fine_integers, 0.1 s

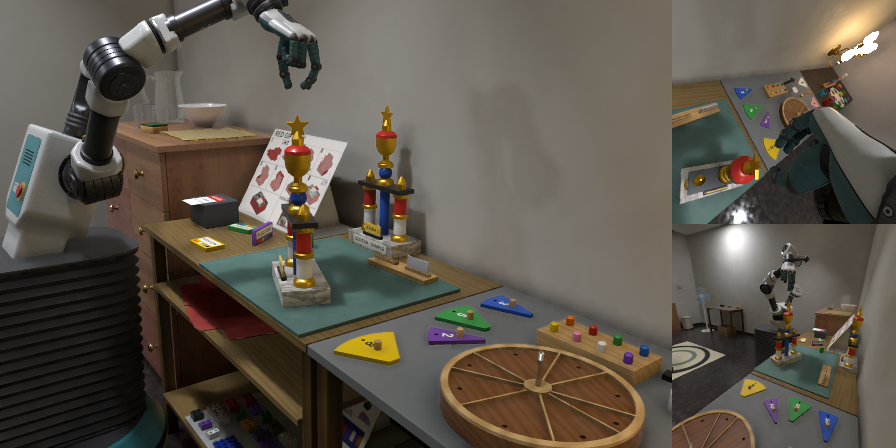R 382 -627 1166, -4 -2 -100, 44 -90 0, 24, tips 15 27 125, 23 66 125, 7 66 125, -10 40 66, -21 39 59. Base. Camera -313 -1626 1210, 60 76 -27, 78 -62 0
38175,-62708,116618,30500,7119,-708,2436,1518,2699,12469,2333,6640,12506,669,6631,12515,-997,3980,6622,-2115,3886,5937,0,0,0

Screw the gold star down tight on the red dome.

38152,-62701,116938,29602,9697,-1144,2419,1517,2729,12463,2329,6632,12507,640,6652,12518,-1001,3986,6641,-2080,3888,5935,2,7,0
